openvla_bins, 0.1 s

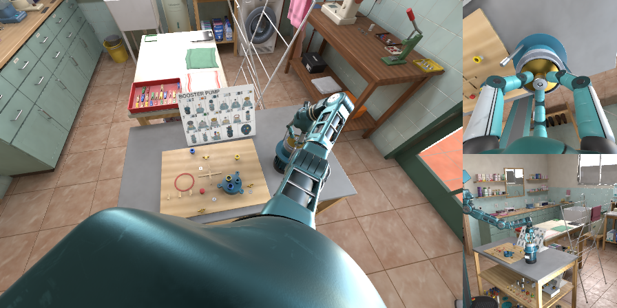R 293 -69 783, 0 55 84, 74 57 -37, 27, tips 0 -22 151, 19 11 151, -19 11 152. Base. Head 34 57. Camera 866, 0 -54 -84

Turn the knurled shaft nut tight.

128 128 128 129 119 113 50 128 128 128 129 128 128 127 129 128 128 128 128 128 128
